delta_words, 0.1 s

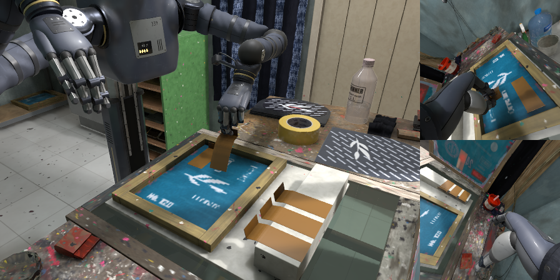R -225 201 540, 0 100 0, 72 0 -69, 96, tips 15 -12 123, 21 106 124, 4 106 125, -13 107 122, -28 104 102. L 45 411 807, 0 100 0, 51 0 86, 0, tips 14 -38 124, 24 -50 125, 5 -49 125, -10 -43 56, -22 -42 51. Base. Camera 538, -1 48 88, 100 1 0

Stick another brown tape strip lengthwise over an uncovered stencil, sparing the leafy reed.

R right 0 L right 5 down 25 away 11 cw 3t500487496i498506497m500506497r500500500l500500500 B500500500
